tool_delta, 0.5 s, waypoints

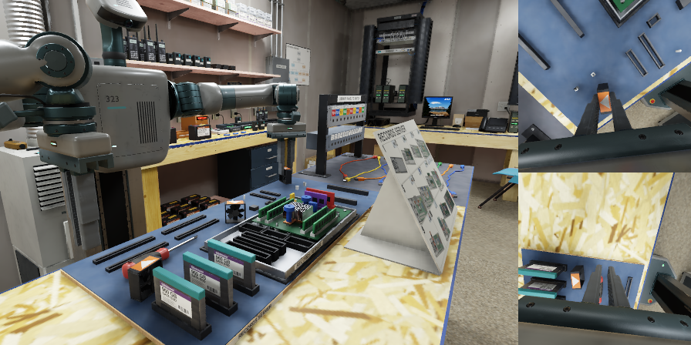R -268 216 438, 0 100 0, -81 0 59, 13. L 93 256 1045, 0 100 0, -92 0 -39, 22. Camera 325, 0 24 97, 100 0 0

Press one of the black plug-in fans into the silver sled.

R501500500500500500500 L585539435500500487478
